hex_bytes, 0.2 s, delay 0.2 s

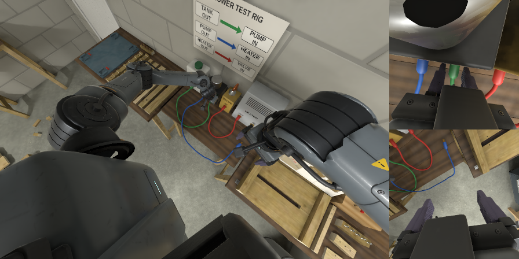R 192 450 79, 0 100 0, 52 0 -85, 94. L 120 803 482, 24 93 28, 77 0 -64, 35. Base. Camera 870, 0 95 31, 100 0 0

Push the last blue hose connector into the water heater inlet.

80080080080080080000079787868F7F47F18579FA800800800
